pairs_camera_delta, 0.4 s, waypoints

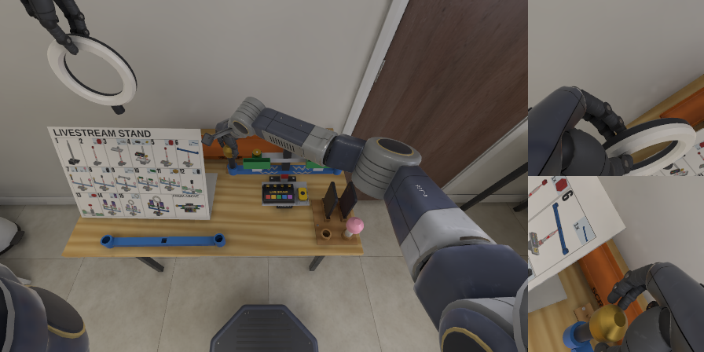R -111 -88 758, 0 57 82, -58 -67 46, 46, tips 15 16 124, 24 77 126, 7 77 126, -10 40 66, -21 39 60. L -362 -258 452, 0 57 82, 1 82 -57, 16, tips 15 -30 125, 24 -60 126, 6 -61 125, -10 -43 56, -22 -42 51. Base. Head 0 55. Camera 803, 0 -57 -82

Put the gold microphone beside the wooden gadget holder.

R: position x=+0 y=+1 z=+2 rotation rx=+0.0 ry=-0.6 rz=-0.2 grip=-24 thumb thumb_x=+0 thumb_y=+6 thumb_z=+0 index index_x=+0 index_y=-10 index_z=+0 middle middle_x=+0 middle_y=-10 middle_z=+0 ring ring_x=+0 ring_y=+0 ring_z=+0 little little_x=+0 little_y=+0 little_z=+0 | L: position x=+1 y=-1 z=-1 rotation rx=-0.1 ry=+0.3 rz=+0.4 grip=-14 thumb thumb_x=+5 thumb_y=-29 thumb_z=-11 index index_x=-3 index_y=+19 index_z=-8 middle middle_x=-1 middle_y=+11 middle_z=-5 ring ring_x=+0 ring_y=+1 ring_z=+0 little little_x=+1 little_y=+1 little_z=+1 | base forward=+0 left=+0 turn_left=+0.0
